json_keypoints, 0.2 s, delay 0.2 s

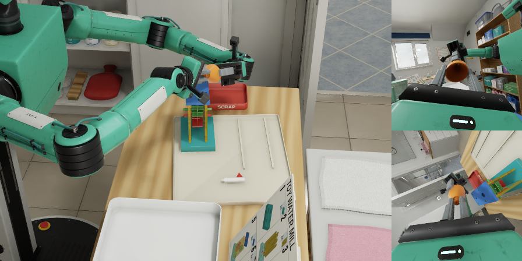R 600 83 1158, 32 85 -42, -29 -33 -90, 13. L 616 130 1135, -31 -86 40, -93 18 -32, 50. Base. Camera 902 -1495 2187, -16 78 -61, 98 20 -1
{"right": {"points": [561.7, -18.8, 1207.6, 604.7, 88.9, 1172.6, 594.9, 77.9, 1142.7]}, "left": {"points": [653.2, 233.8, 1087.2, 583.9, 136.5, 1124.0, 649.0, 123.9, 1146.5]}, "base": [0.0, 0.0, 0.000]}

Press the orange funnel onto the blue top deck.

{"right": {"points": [561.6, -18.1, 1207.3, 609.2, 94.7, 1186.2, 590.2, 73.5, 1128.5]}, "left": {"points": [653.3, 234.0, 1086.8, 588.6, 135.8, 1125.4, 644.5, 125.0, 1144.7]}, "base": [-0.1, 0.0, 0.000]}
